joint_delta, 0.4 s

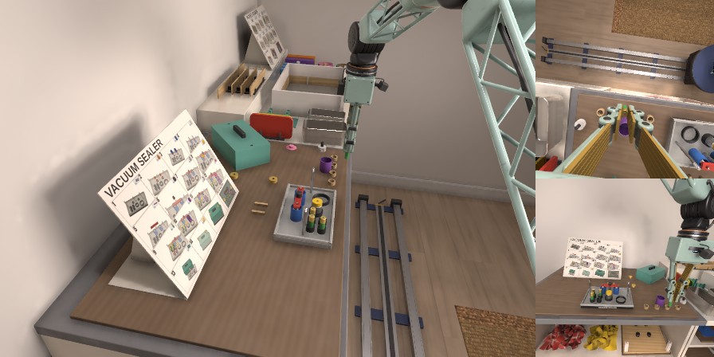R joints 70 46 73 0 60 109, 349 -878 119, 0 0 -100, -2 100 0, 13. Torso joints 69. Base. Camera 387 225 674, 17 -82 -55, -97 -22 2

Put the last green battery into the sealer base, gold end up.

R476431601500471524497 B500500500
